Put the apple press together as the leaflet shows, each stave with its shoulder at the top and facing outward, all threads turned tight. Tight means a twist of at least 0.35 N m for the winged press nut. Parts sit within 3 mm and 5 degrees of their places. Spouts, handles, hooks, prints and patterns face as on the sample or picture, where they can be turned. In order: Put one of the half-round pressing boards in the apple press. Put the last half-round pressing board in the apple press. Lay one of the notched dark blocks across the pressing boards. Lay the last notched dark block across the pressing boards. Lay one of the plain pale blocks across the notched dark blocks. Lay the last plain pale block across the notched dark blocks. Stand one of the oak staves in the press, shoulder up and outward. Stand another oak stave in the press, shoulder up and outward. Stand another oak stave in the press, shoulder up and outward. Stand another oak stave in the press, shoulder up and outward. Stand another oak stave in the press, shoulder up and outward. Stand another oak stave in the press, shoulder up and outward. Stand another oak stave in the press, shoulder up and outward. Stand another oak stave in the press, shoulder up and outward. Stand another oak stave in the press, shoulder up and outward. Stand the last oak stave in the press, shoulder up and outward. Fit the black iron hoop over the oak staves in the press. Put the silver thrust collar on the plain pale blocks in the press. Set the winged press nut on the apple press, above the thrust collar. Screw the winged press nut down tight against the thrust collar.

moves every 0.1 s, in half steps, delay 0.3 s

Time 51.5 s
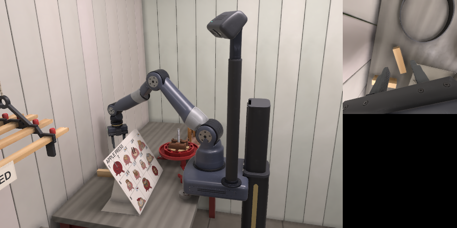C518 R418680638501600500595499530050e480575607

R502526501
R502512501
R502506501
hold
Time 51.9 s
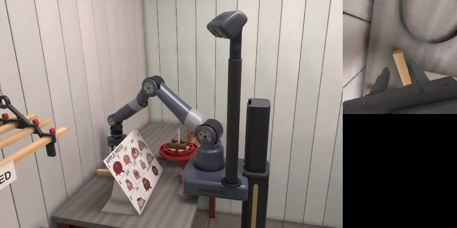C518 R417695638500600500596500529050e475582610

hold
hold
hold
R502508501
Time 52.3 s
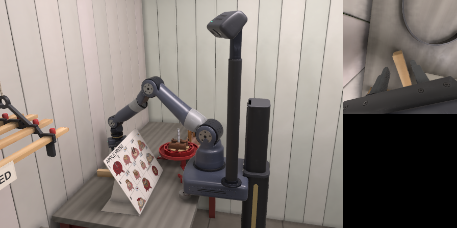C518 R417696639500600500596500529050e475583610

R502516501
R504526501
R502530501
R502526501
R500518500
R500510500
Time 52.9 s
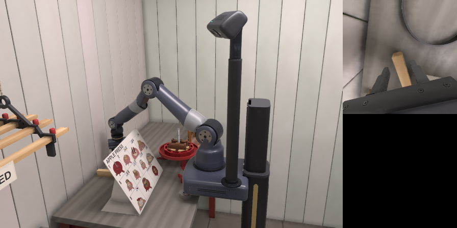C518 R417699639500600500596500529050e474584611

hold
hold
R502500501500500500461
hold
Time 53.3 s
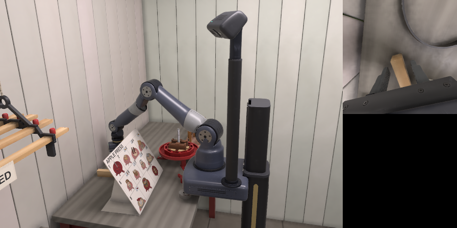C518 R417703639500600500596500529050e473587611

hold
hold
hold
hold
